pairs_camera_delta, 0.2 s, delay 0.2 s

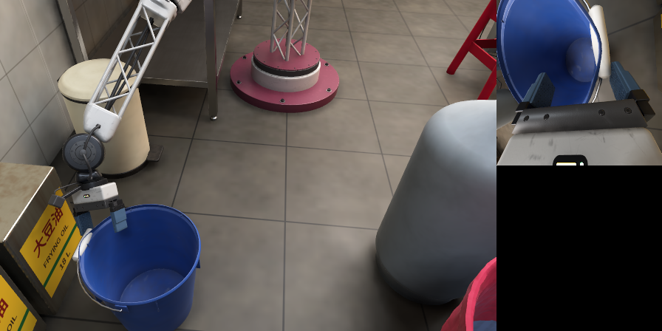R -358 152 925, 19 98 11, -93 14 35, 94. Camera 1028, 3 -72 -69

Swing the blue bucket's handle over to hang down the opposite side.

position x=-5 y=+10 z=+12 rotation rx=-0.2 ry=+0.1 rz=+0.1 grip=-1
